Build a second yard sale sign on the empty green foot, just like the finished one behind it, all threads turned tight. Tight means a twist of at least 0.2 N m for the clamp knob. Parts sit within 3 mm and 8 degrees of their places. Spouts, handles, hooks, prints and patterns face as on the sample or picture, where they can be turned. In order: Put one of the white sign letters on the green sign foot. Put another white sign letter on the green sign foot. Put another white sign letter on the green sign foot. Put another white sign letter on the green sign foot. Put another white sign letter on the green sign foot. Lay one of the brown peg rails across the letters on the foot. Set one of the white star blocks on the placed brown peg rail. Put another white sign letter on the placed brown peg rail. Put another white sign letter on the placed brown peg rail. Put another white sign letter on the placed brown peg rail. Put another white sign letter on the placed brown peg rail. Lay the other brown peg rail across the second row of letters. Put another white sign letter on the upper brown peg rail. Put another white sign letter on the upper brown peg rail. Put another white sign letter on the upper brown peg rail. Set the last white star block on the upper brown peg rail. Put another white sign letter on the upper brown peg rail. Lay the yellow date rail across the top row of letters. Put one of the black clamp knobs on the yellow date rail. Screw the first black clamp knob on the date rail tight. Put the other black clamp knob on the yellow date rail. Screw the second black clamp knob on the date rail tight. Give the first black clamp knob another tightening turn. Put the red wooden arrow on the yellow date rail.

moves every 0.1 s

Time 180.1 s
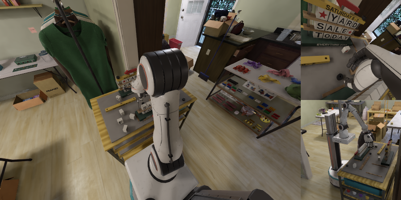C548 R483666411500600502523498597037t521537676i534596678m509596678r486557594l470555585e507532306 E468549

B500493500
B500478500
B501462500
B501454499
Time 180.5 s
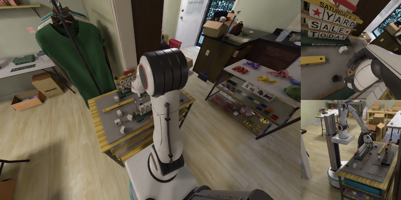C548 R483666411500600502523498597037t521537676i534596678m509596678r486557594l470555585e508532307 E468549

B501453499
B501460500
B501473500
hold
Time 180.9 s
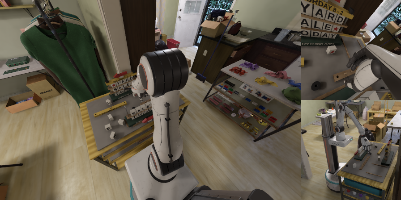C548 R482666410499600501523499597037t521537676i534596678m509596678r486557594l470555585e506532305 E468549

hold
hold
hold
hold
